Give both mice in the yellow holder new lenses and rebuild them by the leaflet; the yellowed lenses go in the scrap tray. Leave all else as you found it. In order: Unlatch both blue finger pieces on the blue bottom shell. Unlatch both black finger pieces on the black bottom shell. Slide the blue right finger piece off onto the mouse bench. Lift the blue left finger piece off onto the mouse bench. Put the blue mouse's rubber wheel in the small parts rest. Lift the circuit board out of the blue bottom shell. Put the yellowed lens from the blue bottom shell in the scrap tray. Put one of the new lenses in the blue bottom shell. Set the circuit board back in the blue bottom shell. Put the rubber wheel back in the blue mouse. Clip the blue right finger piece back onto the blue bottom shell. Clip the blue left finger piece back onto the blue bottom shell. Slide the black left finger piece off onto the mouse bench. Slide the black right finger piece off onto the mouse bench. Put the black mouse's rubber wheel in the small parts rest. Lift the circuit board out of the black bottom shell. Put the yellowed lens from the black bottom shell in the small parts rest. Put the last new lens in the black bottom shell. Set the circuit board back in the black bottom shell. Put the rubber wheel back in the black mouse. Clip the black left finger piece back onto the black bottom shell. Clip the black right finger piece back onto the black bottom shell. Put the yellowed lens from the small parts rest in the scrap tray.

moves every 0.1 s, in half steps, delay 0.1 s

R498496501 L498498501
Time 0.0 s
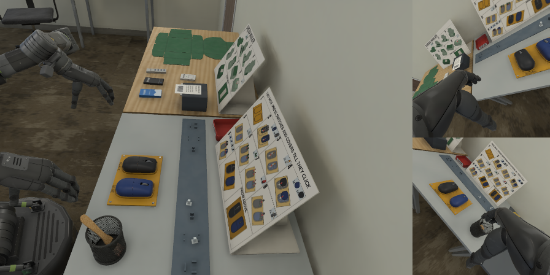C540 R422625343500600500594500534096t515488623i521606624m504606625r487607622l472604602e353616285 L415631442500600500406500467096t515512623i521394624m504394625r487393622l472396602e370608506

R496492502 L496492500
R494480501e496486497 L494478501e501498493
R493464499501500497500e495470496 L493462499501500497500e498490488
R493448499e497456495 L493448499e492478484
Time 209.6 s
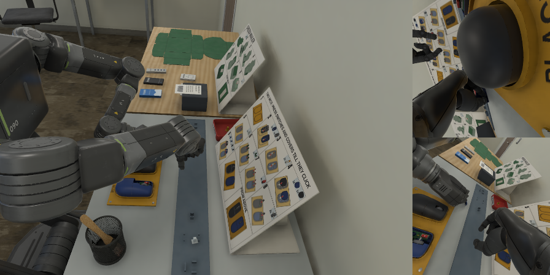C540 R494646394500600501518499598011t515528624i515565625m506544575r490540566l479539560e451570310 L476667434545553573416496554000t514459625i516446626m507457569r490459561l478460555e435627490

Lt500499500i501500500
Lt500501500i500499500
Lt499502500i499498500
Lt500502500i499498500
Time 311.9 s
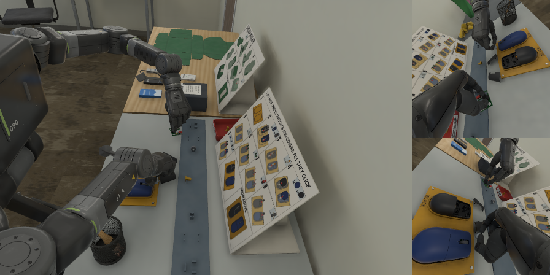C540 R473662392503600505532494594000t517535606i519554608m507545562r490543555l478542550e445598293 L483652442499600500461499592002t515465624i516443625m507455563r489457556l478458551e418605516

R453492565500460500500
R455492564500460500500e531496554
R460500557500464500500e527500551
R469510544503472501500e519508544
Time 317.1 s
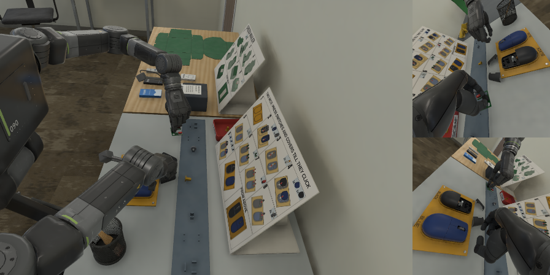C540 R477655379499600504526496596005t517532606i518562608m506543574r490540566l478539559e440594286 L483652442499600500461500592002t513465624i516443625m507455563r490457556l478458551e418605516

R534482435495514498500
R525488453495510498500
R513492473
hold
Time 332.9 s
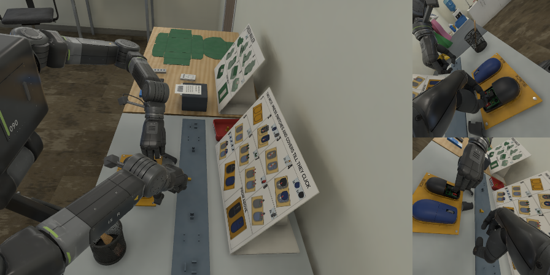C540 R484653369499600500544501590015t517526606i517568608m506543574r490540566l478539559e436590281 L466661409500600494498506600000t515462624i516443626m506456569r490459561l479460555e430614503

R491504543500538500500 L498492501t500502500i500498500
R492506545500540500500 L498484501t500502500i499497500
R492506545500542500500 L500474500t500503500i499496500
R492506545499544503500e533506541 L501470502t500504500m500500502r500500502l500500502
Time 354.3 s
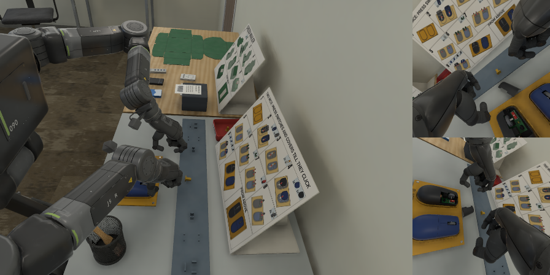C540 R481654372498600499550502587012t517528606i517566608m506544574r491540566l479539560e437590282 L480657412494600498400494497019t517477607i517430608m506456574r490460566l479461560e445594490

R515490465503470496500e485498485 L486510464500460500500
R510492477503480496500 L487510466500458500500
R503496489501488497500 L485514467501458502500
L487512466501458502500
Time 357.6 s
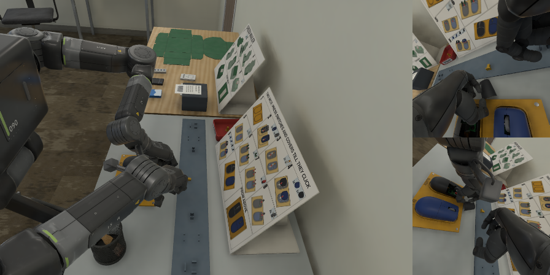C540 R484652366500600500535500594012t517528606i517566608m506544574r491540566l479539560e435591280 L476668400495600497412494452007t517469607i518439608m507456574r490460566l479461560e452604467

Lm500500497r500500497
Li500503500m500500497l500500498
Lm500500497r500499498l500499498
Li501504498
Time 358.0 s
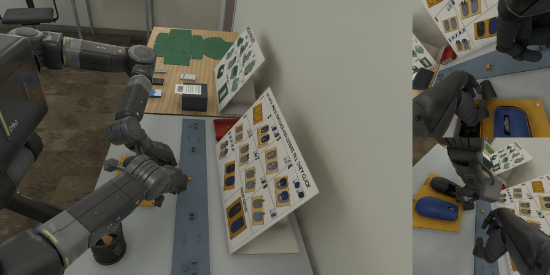C540 R484652366500600500535500594012t517528606i517566608m506544574r491540566l479539560e435591280 L476668400495600497412494452008t517471607i518441608m507456570r490460562l479461557e452604467

Lr500499498
hold
hold
Lt500499499i500502499
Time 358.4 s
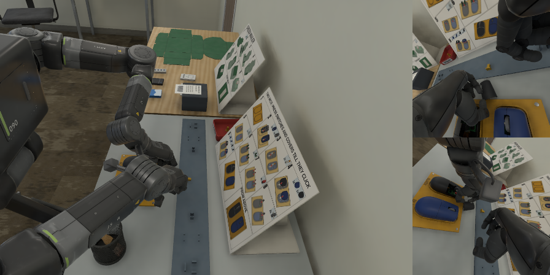C540 R484652366500600500535500594012t517528606i517566608m506544574r491540566l479539560e435591280 L476668400495600497412494452008t517471607i518441608m507456568r490459560l479460555e452604467

Lt499500500i499500500r500500501
Lt500501500i500499500
Lt500502500i500498500
Lt500504500i500496500m500500501l500500501
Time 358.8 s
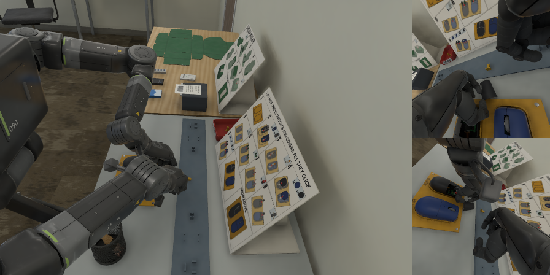C540 R484652366500600500535500594012t517528606i517566608m506544574r491540566l479539560e435591280 L476668400495600497412494452009t517472607i518440608m507456568r490459561l479460555e452604467

Lt500503500i499494500m500500503r500500502l500500502
Lt500500499m500500505r500501503l500501503
Lt500498500r500501503
Lm500500503l500501502
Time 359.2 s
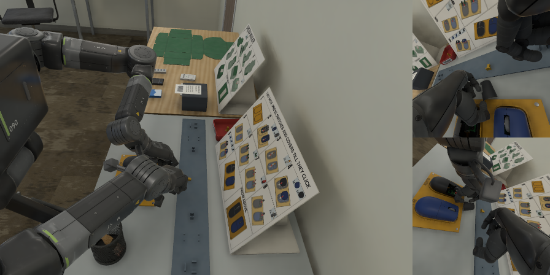C540 R484652366500600500535500594012t517528606i517566608m506544574r491540566l479539560e435591280 L476668400495600497412494452014t517474606i517434608m507456572r490460563l479460558e452604467

Lr500500502
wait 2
L497496499499504503500t500499499i500502499
L498496496499508503500t500497499i500503499m500500499r500499499l501500499
L498496496t500499500i500501500m500500501r499500500l501500501
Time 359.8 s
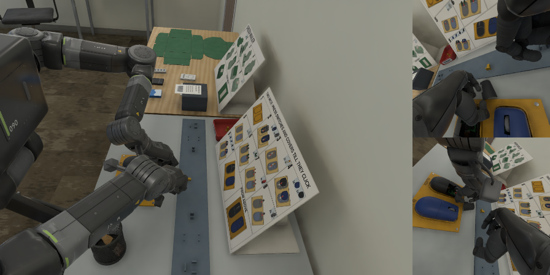C540 R484652366500600500535500594012t517528606i517566608m506544574r491540566l479539560e435591280 L476668399494600497412493454012t517472606i517435608m507456574r490460566l478461559e452604467

Lt500498499i500502499m500500499r500500499l500500499
Lt500500501i500501500m500500501r500500501l500500501
Lt500499500i500502499m499500500r500499500l500499500
Lt500500501i500500501m500500501r500500501l500500501
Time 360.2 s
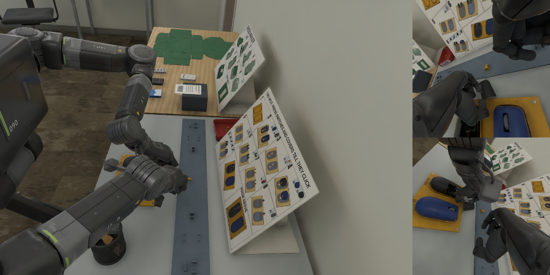C540 R484652366500600500535500594012t517528606i517566608m506544574r491540566l479539560e435591280 L476667399493600497411493456009t517470606i518436607m507456573r490460565l479461559e452604467

hold
hold
L499498503501502497500
L499498503502502495500
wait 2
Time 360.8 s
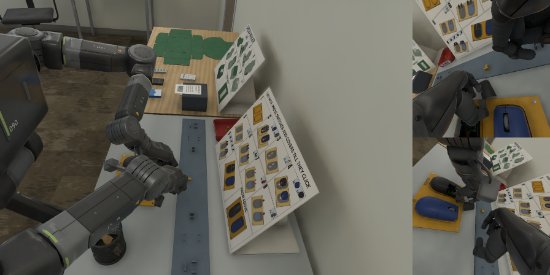C540 R484652366500600500535500594012t517528606i517566608m506544574r491540566l479539560e435591280 L476667399495600498410495456009t517470607i518436608m507457574r490460566l478461560e453604467

L498498501t500497500i500503500
Lt500495500i500506500
Li501506500
Lt500501499i500502499
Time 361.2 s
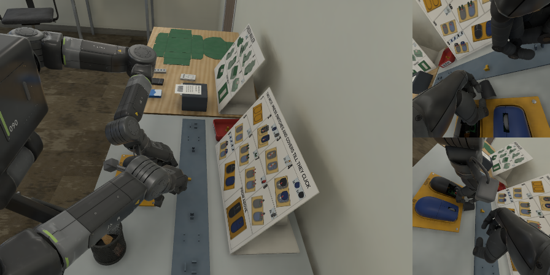C540 R484652366500600500535500594012t517528606i517566608m506544574r491540566l479539560e435591280 L476667399496600498410495456006t517468607i518438609m507457574r490460566l478461560e453604467

Lt501498498i501503497m500500498r500500498l501500499
Lm500500497r500500497l501500497
Lt501496498i501503498m500500497r500500497
Lm500500497r500500497l500500497
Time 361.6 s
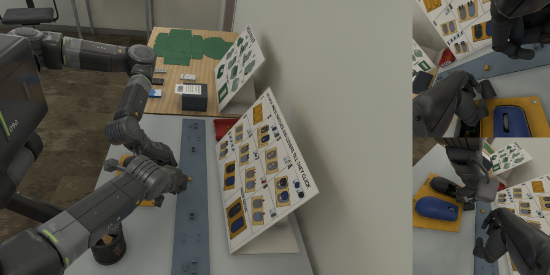C540 R484652366500600500535500594012t517528606i517566608m506544574r491540566l479539560e435591280 L476667399496600498410495456006t517469607i518439608m507456572r490460564l479461558e453604467

Lm500500497l500499498
Lr500499498
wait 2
L498496501
L498494501
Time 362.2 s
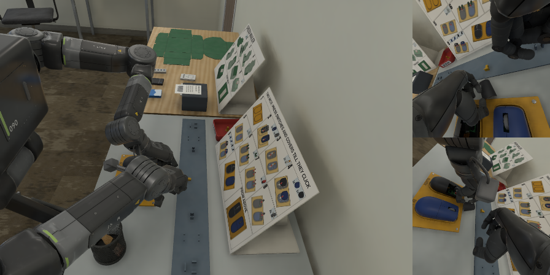C540 R484652366500600500535500594012t517528606i517566608m506544574r491540566l479539560e435591280 L476667399496600498410495456006t518469607i518439608m507456568r490459561l479460555e453604467

L498492501
hold
L499494503
hold
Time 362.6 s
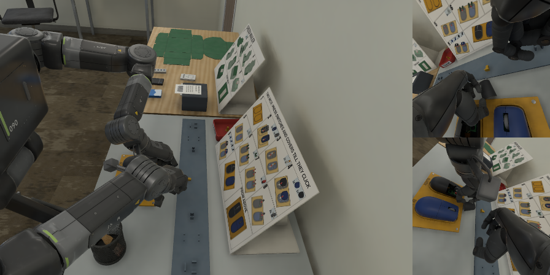C540 R484652366500600500535500594012t517528606i517566608m506544574r491540566l479539560e435591280 L476667399496600498410495456006t518469607i518439608m507456568r490459561l479460555e453604467

hold
hold
L498494501
L498488501
L498482501
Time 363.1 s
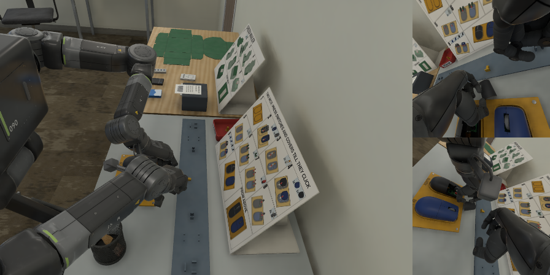C540 R484652366500600500535500594012t517528606i517566608m506544574r491540566l479539560e435591280 L476666399496600498410495456006t518469607i518439608m507456568r490459561l479460555e453603467

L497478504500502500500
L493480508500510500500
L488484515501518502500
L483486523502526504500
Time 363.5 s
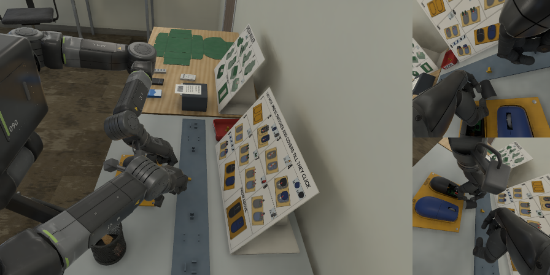C540 R484652366500600500535500594012t517528606i517566608m506544574r491540566l479539560e435591280 L476663399495600498409495459006t518469607i518439608m507456568r490459561l479460555e453602468

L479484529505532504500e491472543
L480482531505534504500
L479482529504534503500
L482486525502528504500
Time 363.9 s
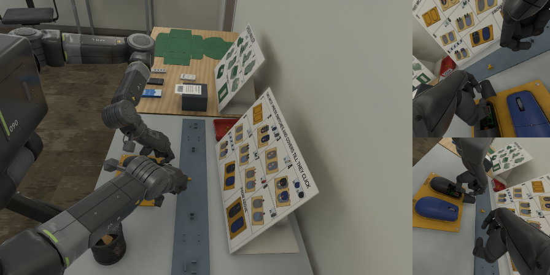C540 R484652367500600500535500594012t517528606i517566608m506544574r491540566l479539560e435591280 L473660404493600502403494477006t518469607i518439608m507456568r490459561l479460555e451597476

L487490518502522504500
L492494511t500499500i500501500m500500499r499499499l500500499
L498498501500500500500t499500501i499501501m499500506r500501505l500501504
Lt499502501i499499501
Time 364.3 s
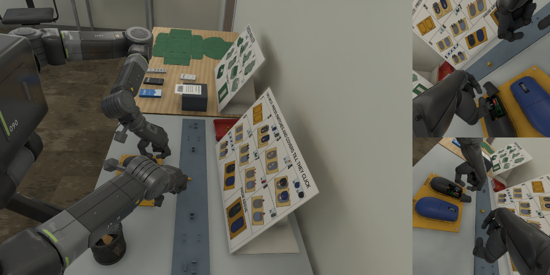C540 R484652367500600500535500594012t517528606i517566608m506544574r491540566l479539560e435591280 L470658408491600504401492493001t518465605i519442607m507456568r490459561l479460555e448595483

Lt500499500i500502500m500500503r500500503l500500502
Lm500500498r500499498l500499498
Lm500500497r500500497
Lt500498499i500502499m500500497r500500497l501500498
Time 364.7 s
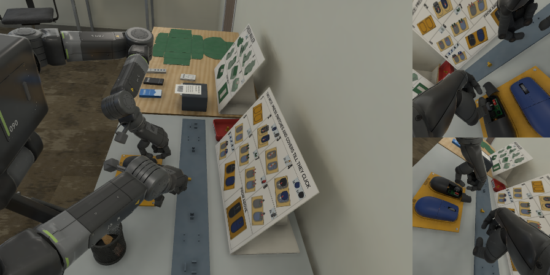C540 R484652366500600500535500594012t517528606i517566608m506544574r491540566l479539560e435591280 L470658408492600504401492491000t518465606i519443607m506457572r490459564l478460558e449595482

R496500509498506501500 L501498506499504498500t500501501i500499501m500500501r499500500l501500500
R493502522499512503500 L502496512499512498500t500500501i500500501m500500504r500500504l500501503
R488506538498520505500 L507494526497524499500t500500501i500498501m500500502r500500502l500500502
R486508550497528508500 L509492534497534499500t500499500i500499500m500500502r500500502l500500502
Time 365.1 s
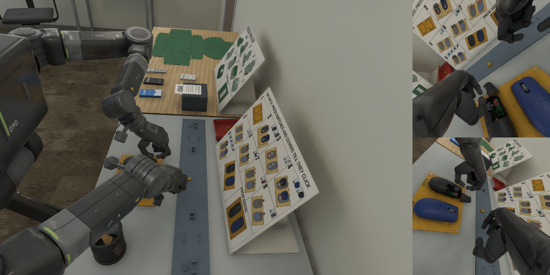C540 R483653368499600500539500592012t517528606i517566608m506544574r491540566l479539560e436590281 L471658409492600504400493494000t518465606i519443608m506457572r490460563l479460557e448595484

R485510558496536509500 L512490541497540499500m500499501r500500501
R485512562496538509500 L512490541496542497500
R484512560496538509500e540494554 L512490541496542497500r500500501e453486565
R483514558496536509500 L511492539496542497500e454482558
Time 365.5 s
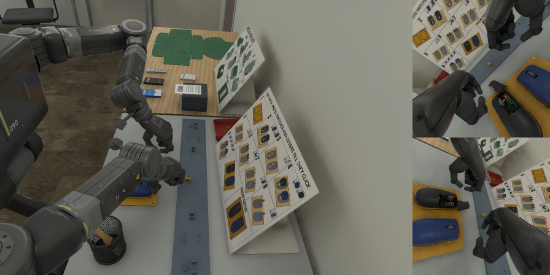C540 R480656380492600498560506580012t517528606i517566608m506544574r491540566l479539560e444589291 L473657417494600504403494523000t518464606i519442608m506456574r490460566l479460559e438592500

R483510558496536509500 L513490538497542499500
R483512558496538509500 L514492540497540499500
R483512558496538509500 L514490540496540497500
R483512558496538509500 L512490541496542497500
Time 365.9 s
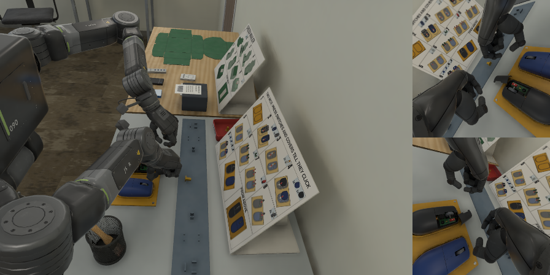C540 R477658392485599498577513562012t517528606i517566608m506544574r491540566l479539560e451590303 L476655424496600504413495550000t518464606i519442608m506456574r490460566l479460559e429589509

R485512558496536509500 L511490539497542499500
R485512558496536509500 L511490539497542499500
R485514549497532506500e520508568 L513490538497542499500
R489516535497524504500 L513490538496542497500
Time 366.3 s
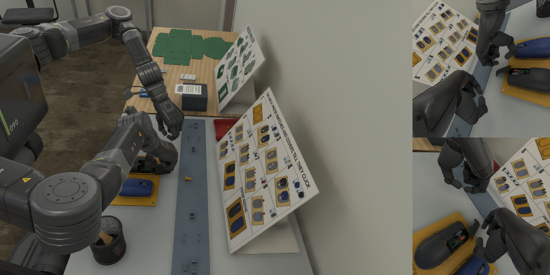C540 R474661403478598499589520541012t517528606i517566608m506544574r491540566l479539560e455593317 L479654433498600502431497572000t518464606i519442608m506456574r490460566l479460559e423587515

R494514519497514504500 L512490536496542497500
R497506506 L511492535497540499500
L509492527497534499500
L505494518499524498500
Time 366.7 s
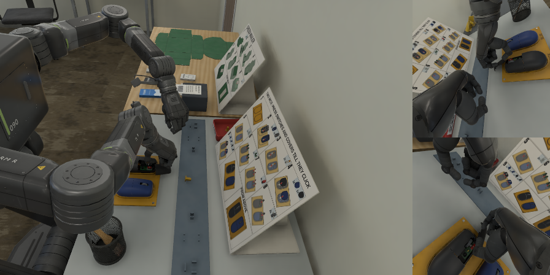C540 R473664407476597500592523532012t517528606i517566608m506544574r491540566l479539560e456594321 L482652440499600500453499588000t518464606i519442608m506456574r490460566l479460559e420589517

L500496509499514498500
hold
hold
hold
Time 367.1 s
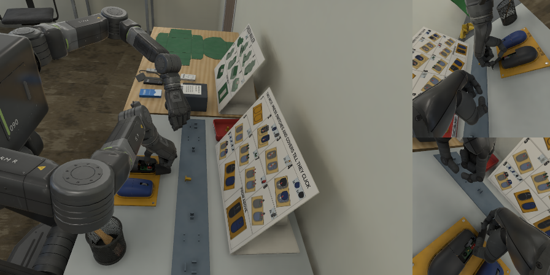C540 R473664407476597500592523532012t517528606i517566608m506544574r491540566l479539560e456594321 L483652442500600499461501592000t518464606i519442608m506456574r490460566l479460559e419590517

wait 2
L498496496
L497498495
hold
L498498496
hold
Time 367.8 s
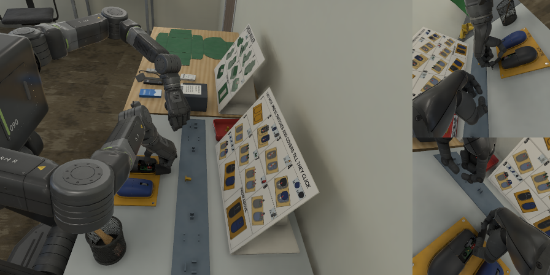C540 R473664407476597500592523532012t517528606i517566608m506544574r491540566l479539560e456594321 L483652442500600499461501592000t518464606i519442608m506456574r490460566l479460559e420590517

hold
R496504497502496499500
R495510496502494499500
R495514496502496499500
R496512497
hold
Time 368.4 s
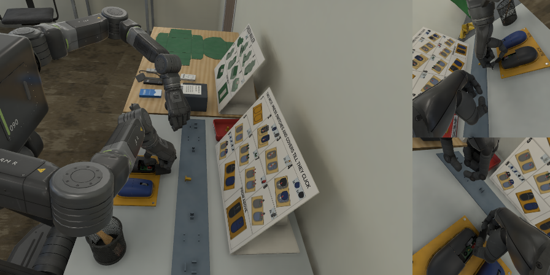C540 R472665407476597500591522535012t517528606i517566608m506544574r491540566l479539560e456595320 L483652442500600499461501592000t518464606i519442608m506456574r490460566l479460559e420589517

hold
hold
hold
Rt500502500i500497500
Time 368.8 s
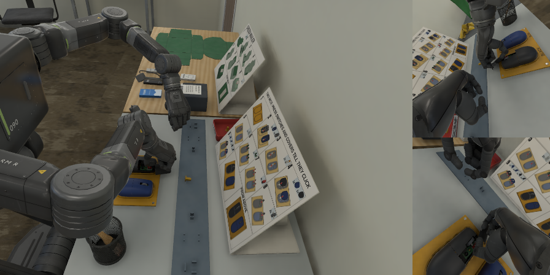C540 R472666407477597500591522535012t517528606i517566608m506544574r491540566l479539560e456596320 L483652442500600499461501592000t518464606i519442608m506456574r490460566l479460559e420589517

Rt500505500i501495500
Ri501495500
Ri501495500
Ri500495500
